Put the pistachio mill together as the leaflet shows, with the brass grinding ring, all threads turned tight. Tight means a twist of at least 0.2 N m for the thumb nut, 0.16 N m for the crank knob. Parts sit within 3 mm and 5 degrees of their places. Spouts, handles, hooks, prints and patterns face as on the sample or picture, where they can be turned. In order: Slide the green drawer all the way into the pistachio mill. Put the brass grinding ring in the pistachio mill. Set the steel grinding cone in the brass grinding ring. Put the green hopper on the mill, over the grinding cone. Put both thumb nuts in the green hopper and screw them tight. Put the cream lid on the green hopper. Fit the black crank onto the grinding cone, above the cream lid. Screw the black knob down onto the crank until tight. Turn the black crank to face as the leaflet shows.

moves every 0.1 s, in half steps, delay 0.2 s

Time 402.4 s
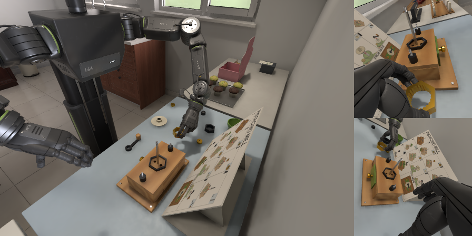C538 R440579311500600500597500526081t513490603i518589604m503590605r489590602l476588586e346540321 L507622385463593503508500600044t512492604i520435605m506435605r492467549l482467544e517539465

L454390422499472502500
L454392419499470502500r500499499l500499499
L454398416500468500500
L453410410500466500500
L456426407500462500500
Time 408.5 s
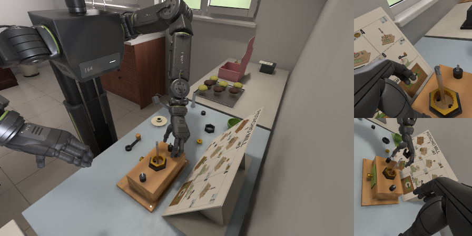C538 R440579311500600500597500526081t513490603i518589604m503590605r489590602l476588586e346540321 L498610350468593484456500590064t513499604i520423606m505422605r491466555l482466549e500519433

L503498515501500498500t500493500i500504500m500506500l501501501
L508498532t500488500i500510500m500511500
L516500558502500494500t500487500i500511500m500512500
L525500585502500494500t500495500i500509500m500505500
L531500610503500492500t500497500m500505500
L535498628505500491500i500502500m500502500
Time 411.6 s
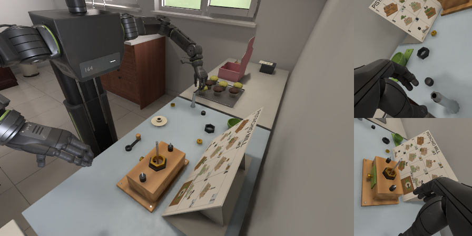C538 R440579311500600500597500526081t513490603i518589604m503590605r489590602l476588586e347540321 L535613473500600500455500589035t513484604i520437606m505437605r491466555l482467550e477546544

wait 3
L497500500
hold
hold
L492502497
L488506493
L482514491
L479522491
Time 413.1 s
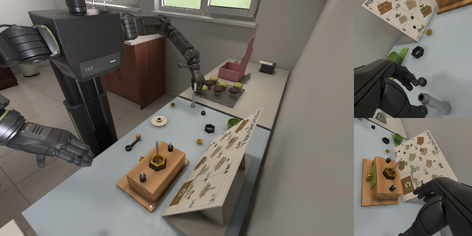C538 R440579311500600500597500526081t513490603i518589604m503590605r489590602l476588586e347540321 L531619471500600500455500589035t513484604i520437606m505437605r491466555l482467550e478546544

L497536500
L497528500
L499520502
hold
hold
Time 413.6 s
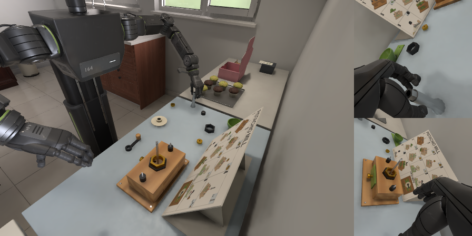C538 R440579311500600500597500526081t513490603i518589604m503590605r489590602l476588586e347540321 L531627470500600500455500589035t513484604i520437606m505437605r491466555l482467550e482545541

hold
hold
Lt500498500i500504500m500503500
Lt500495500i500506500m500505500
Li500506500
Lt500496500i500506500m500505500
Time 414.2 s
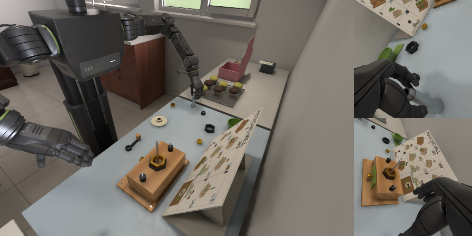C538 R440579311500600500597500526081t513490603i518589604m503590605r489590602l476588586e347540321 L531628470500600500455500589032t513483604i520439606m505438605r491466555l482467550e483545541

Lt500496500i500506500m500505500
Lt500496500i500506500m500505500
Lt500496500i500507500m500505500
Lt500501500i500507500m500505500
Li500504499m500505500
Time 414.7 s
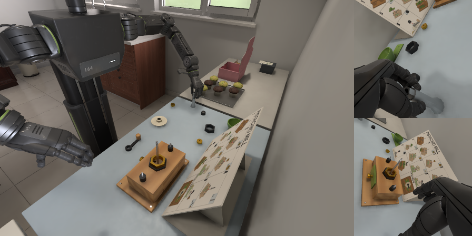C538 R440579311500600500597500526081t513490603i518589604m503590605r489590602l476588586e347540321 L531628470500600500455500589017t513477605i520449606m505446605r491466555l482467550e483545541

Li499501499m500505500
Lm500505500
Lm500505500
Lt500491499i500504499m500502499
Lt501484496i499508498m500504497r500500498l501499498
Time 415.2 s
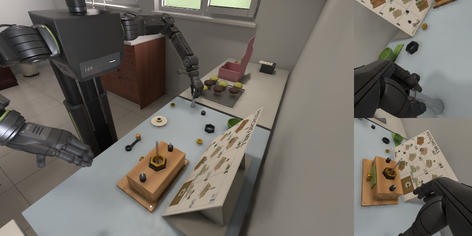C538 R440579311500600500597500526081t513490603i518589604m503590605r489590602l476588586e347540321 L531628470500600500455500589015t513480605i520452606m505453606r491466555l482467550e483545541

Lt501479494i498510497m500507495
L497494500t501481494i498510496r500500497l501500498
L498486499t502481494i498511496m499509496l500500498
L495472491r500500498
L490460480r500500498l500500498
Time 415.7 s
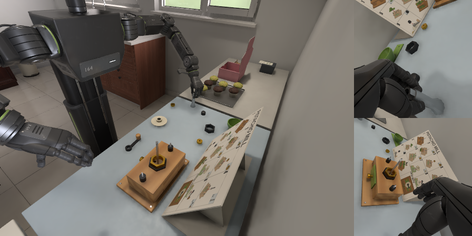C538 R440579311500600500597500526081t513490603i518589604m503590605r489590602l476588586e347540321 L531628470500600500455500589011t512477604i520453606m506453605r492466553l483467547e483545541

L482450455
L474446432r500500498l500499498
L467444406
L461446387500502500500t503481494i497511495r500499498l500499498
L457446376
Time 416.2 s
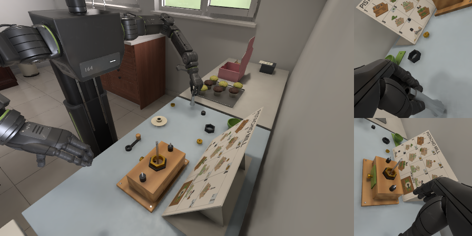C538 R440579311500600500597500526081t513490603i518589604m503590605r489590602l476588586e347540321 L528620463500600500455500589011t512477604i521453606m504454605r492466550l482466545e482544541

L454446373498502499500
L454444373498502499500
L454444373r500499499e582482414
L454444373e580476400
L456446374498502499500e576472392
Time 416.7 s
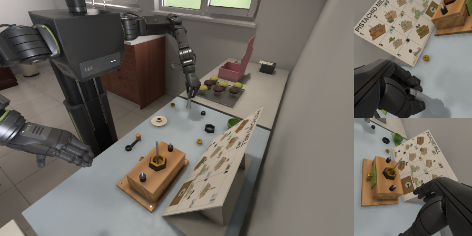C538 R440579311500600500597500526081t513490603i518589604m503590605r489590602l476588586e347540321 L520610439500600501457499590011t513477605i521453606m504454605r492465548l482465543e495543531

L456446374
L454446376
L454448376
L453448375499502502500e544470365
L453450372e535468363
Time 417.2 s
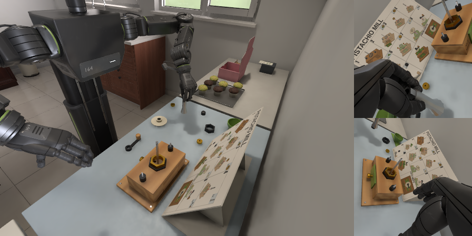C538 R440579311500600500597500526081t513490603i518589604m503590605r489590602l476588586e347540321 L512599413501600501457500590010t513477605i521453606m504454605r492465548l482465543e510538510

L452450369e523468353
L451450368498502499500e511470352
L449450367e500470353
L449452367498502499500i497512495m500507496r500499499
L449454367
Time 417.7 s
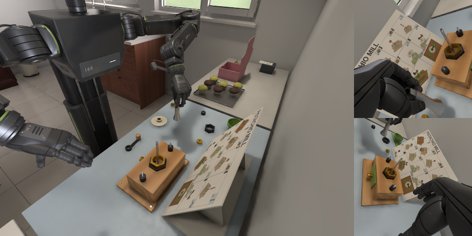C538 R440579311500600500597500526081t513490603i518589604m503590605r489590602l476588586e346540321 L503590387500600501458499591010t513477605i521453606m504454605r492465548l482465543e517532482

L449456367
L451458368e460484365
L452460376497502500500e455484379
L456464390
L465472415
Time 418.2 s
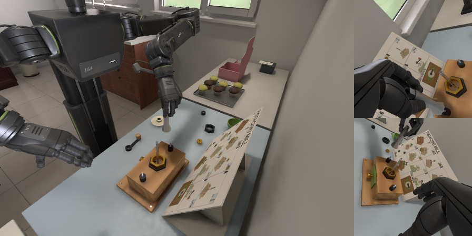C538 R440579310500600500597500526081t513490603i518589604m503590605r489590602l476588586e346540321 L494581360500600501459499591010t513476604i522454605m504454605r492464547l482465543e513527454

L477480442
L489488469
L495492486
Li495512495m500508496
hold
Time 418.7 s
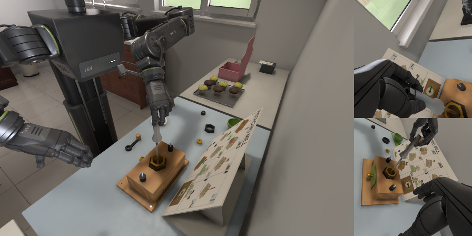C538 R440579310500600500597500526081t513490603i518589604m503590605r489590602l476588586e346540321 L488577345500600501460500592010t513476604i522454605m504454605r492464547l482465543e506526438

hold
hold
hold
L501498506
hold
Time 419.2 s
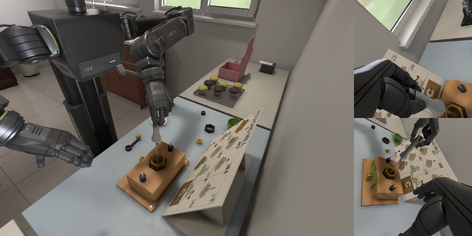C538 R440579311500600500597500526081t513490603i518589604m503590605r489590602l476588586e346540321 L488577345500600500460500591010t514476605i518453606m504454605r492464547l482465543e505526438

L501496506t499481494
L501496506
hold
hold
hold
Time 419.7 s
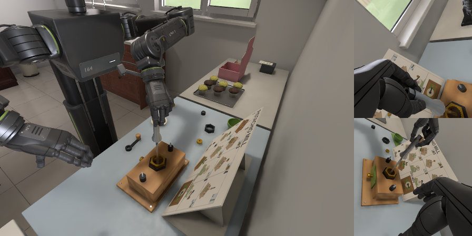C538 R440579311500600500597500526081t513490603i518589604m503590605r489590602l476588586e346540321 L488577345500600500460500592011t514476605i518453606m504454605r492464547l482465543e505526438

L500498503498500499500
L498500503t499482494i499513495m500507496
L498504503496500499500
L498506503494500498500
L498508503
L499506504
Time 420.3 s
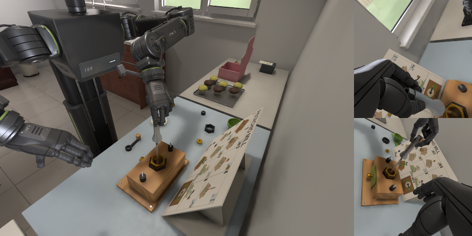C538 R440579311500600500597500526081t513490603i518589604m503590605r489590602l476588586e346540321 L488577345501600499460501591010t513476604i519454606m504454605r492464547l482465543e506526438

hold
hold
hold
hold
L498498503499502502500
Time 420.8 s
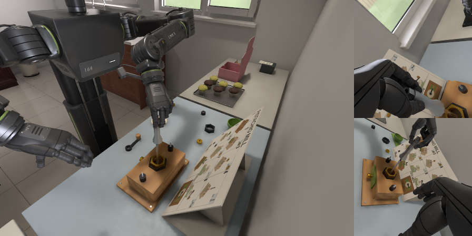C538 R440579311500600500597500526081t513490603i518589604m503590605r489590602l476588586e346540321 L488579345501600497460503591010t512476604i519454606m504453605r492464547l482465543e506527439

hold
L498498503499504502500
L498498503499504502500
hold
L498496503499502502500
hold
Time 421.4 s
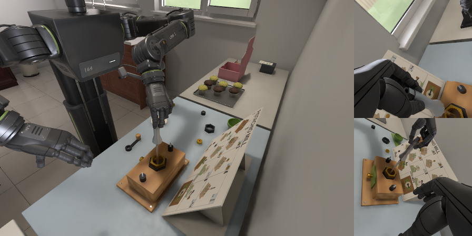C538 R440579311500600500597500526081t513490603i518589604m503590605r489590602l476588586e346540321 L488579345500600497461503592010t512476604i519454606m504453605r492464547l482465543e506528439

hold
hold
L499500504
L498502506498502499500
L498506506
L499508504
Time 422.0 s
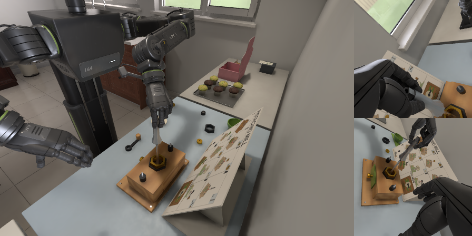C538 R440579311500600500597500526081t513490603i518589604m503590605r489590602l476588586e346540321 L488579345500600496462503592010t512476604i519454606m504453605r492464547l482465543e507528439

L499508504
L499508504
hold
hold
hold
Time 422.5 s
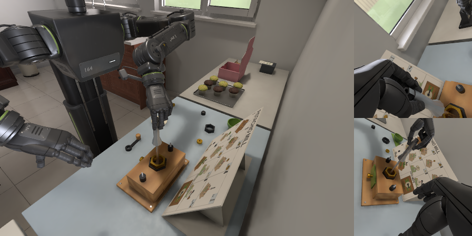C538 R440579311500600500597500526081t513490603i518589604m503590605r489590602l476588586e346540321 L488581345500600496463504593010t512476604i519454606m504453605r492464547l482465543e507529439

hold
L500502503
L500508503
L500522503500498500500
L500534503e498512493
L502550501500498500500
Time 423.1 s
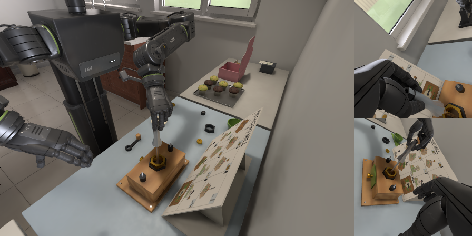C538 R440579311500600500597500526081t513490603i518589604m503590605r489590602l476588586e346540321 L488582345500600496463504593010t512476604i519454606m504453605r492464547l482465543e507529439

L500562503500498500500
L500574503
L499580502
L499578504i498513494
L499570504
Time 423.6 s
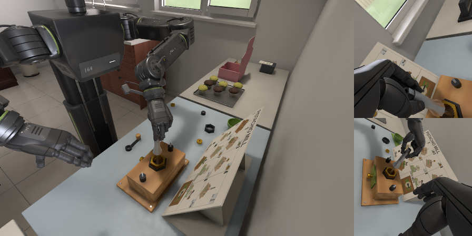C538 R440579311500600500597500526081t513490603i518589604m503590605r489590602l476588586e346540321 L488594345500600496462504592010t512476604i519454606m504454605r492464547l482465543e507534438

L499556504e496532495
L500544503e495524491
L500530503
L500520503
hold
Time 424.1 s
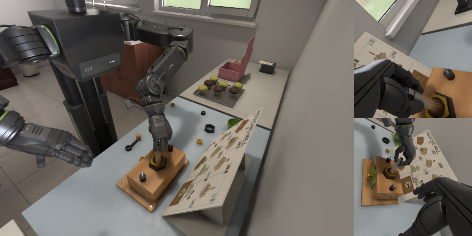C538 R440579311500600500597500526081t513490603i518589604m503590605r489590602l476588586e346540321 L488606345500600496461504592009t511476604i522456605m504454605r492464547l482465543e506542437

Lt503481495i495511495
hold
hold
L500498503
hold
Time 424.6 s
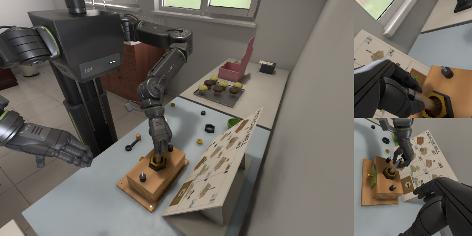C538 R440579311500600500597500526081t513490603i518589604m503590605r489590602l476588586e346540321 L488608345500600496461504592010t512477605i519455605m504454605r492464547l482465543e506544437

Lt502485496i499509497m500506498
Lt500495499i500503499m500502499
Lt500501500i499500500m500499500
Lt500501500i499499500
Lt500502500i499498500m500498500
Lt499502500m500497500
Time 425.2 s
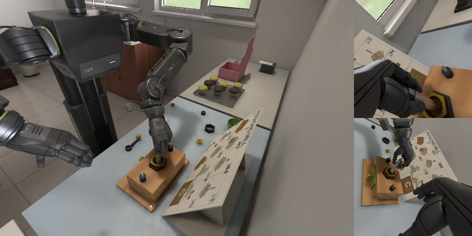C538 R440579311500600500597500526081t513490603i518589604m503590605r489590602l476588586e347540321 L488608345500600496461504592013t512478605i519453606m504452605r492464547l482465543e506544437

Lt500505499i500493499m500492499r500501501l500500501
Lt500508499i500484499m500488500l501502502
Lm501488500r500502505l500501504
Lt500502500i501491500r500501504l500501503
hold
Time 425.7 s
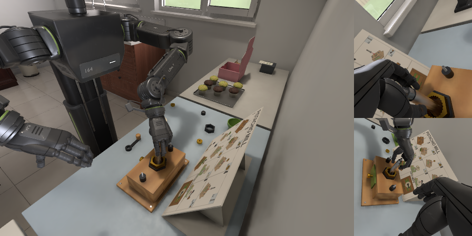C538 R440579311500600500597500526081t513490603i518589604m503590605r489590602l476588586e346540321 L488608345500600496461504592031t512485604i519441605m504442605r492465548l482467544e506544437

Lr500500502l500500501
Ll500500501
L500494503r500500502l500500501
L504486505l501500501
L511476509r500500502l501500502
L523470513
L532468517
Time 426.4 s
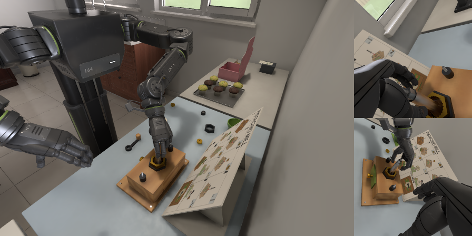C538 R440579311500600500597500526081t513490603i518589604m503590605r489590602l476588586e346540321 L488608345500600496461504592036t512485604i520436605m505437605r492466554l482467548e506544437

L538468519l500500501
L534474519
L527480514
L515488509
hold
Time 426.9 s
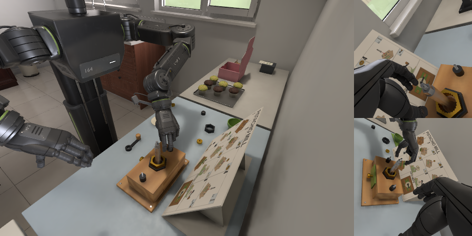C538 R440579311500600500597500526081t513490603i518589604m503590605r489590602l476588586e346540321 L494602348500600496461504592036t512485604i520436605m505437605r492466555l482467550e509540441

hold
hold
hold
Lt500505501i500493500m500497500r500500501
Lt500520500i500477497m500484499r499499513l500501503
Lt500534493i499466492m500471496r497481535l499495524
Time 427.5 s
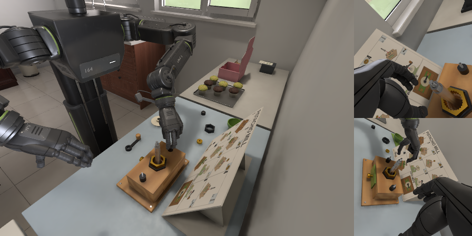C538 R440579311500600500597500526081t513490603i518589604m503590605r489590602l476588586e346540321 L496601348500600496461504592037t512486605i520436605m505437605r492466555l482467550e509540443

Lt500536486i498463485m499461488r495446538l495467538
Lt499526486r497431520l492433519
Lt501513490m499485492r500444497l492436497
Lm499492495l495461482
Lt501502498r502489494l500487488
